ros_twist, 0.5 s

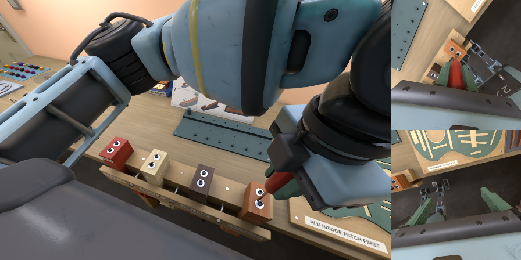R 292 -365 302, 0 0 -100, 0 -100 0, 110. L 321 -70 215, 1 1 -100, -92 -40 -1, 26. Base. Head 20 48. Camera 189 27 448, 63 23 -74, 34 -94 0

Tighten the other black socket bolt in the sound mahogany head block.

right_twist: {linear: {x: 0.000, y: 0.000, z: 0.000}, angular: {x: 0.00, y: 0.00, z: 0.00}}
right_gripper: {position: 0.110}
left_twist: {linear: {x: -0.002, y: -0.003, z: 0.009}, angular: {x: 0.01, y: -0.01, z: 1.45}}
left_gripper: {position: 0.000}
cmd_vel: {linear: {x: 0.000, y: 0.000}, angular: {z: 0.000}}
head: {pan: 0.00, tilt: 0.00}
